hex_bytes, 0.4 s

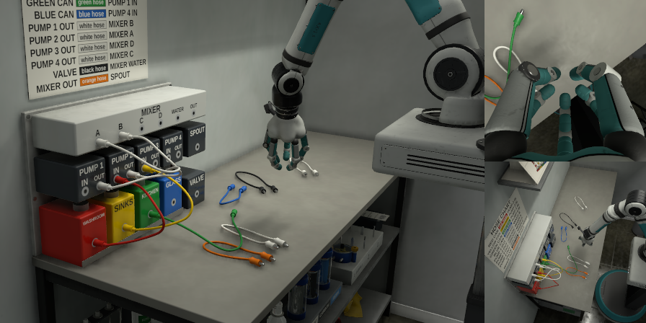R 132 443 1481, 5 95 31, 89 10 -45, 32, tips 0 -24 147, 23 -7 146, 14 20 146, -14 19 147, -23 -8 147. Base. Camera 641, 1 29 96, 100 -3 0

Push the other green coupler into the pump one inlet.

7E57AB858800800800CBD800800800800800800800800800800800800800800800800805800
